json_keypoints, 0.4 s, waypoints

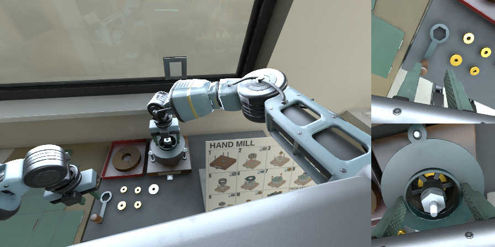R 515 -22 921, 1 -3 -100, -11 -99 3, 83. L 330 253 930, -1 0 -100, 14 -99 0, 36. Base. Head -12 45. Camera 105 -17 1436, 69 -15 -71, -21 -98 0
{"right": {"points": [513.8, -18.0, 1040.5, 520.7, 29.5, 919.0, 509.3, -73.2, 922.2]}, "left": {"points": [330.3, 253.6, 1050.2, 333.7, 225.5, 930.3, 325.7, 281.0, 930.2]}, "base": [0.0, 0.0, 0.000], "head": [-0.210, 0.785]}

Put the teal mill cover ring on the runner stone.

{"right": {"points": [514.0, -18.1, 1034.4, 520.4, 24.5, 913.0, 510.1, -68.3, 915.9]}, "left": {"points": [330.2, 253.6, 1050.2, 333.6, 225.6, 930.3, 325.5, 281.1, 930.2]}, "base": [-0.2, 0.0, 0.000], "head": [-0.208, 0.785]}
